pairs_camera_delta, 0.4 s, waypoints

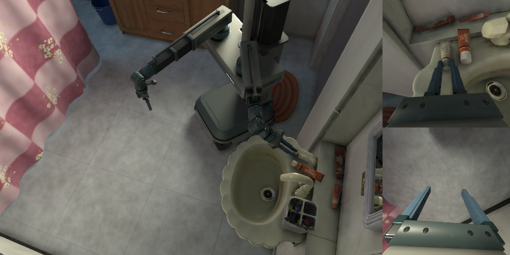R -271 -150 1754, 9 48 87, 43 77 -47, 80. L 505 124 1388, 81 55 19, -45 80 -40, 18. Camera 2167, -8 -49 -87

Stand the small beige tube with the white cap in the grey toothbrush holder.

R: position x=-1 y=-4 z=-6 | L: position x=-1 y=-3 z=-5 rotation rx=-0.4 ry=+0.3 rz=-0.7 grip=-6
